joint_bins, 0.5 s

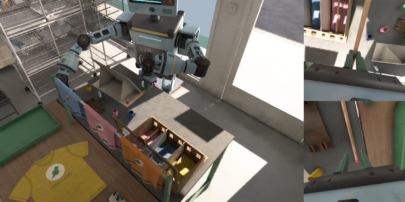R joints 102 38 -131 47 126 -59 -69, 579 -452 73, 3 6 -100, 92 -38 1, 34. L joints 107 33 -81 101 92 -97 47, 470 131 322, 8 -3 -100, -37 -93 0, 11. Torso joints 498. Base. Camera 1376 554 1242, -64 -27 -72, -40 92 0

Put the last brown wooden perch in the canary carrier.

106 126 154 112 112 127 127 78 128 128 128 128 128 128 128 1 128 128 128 128
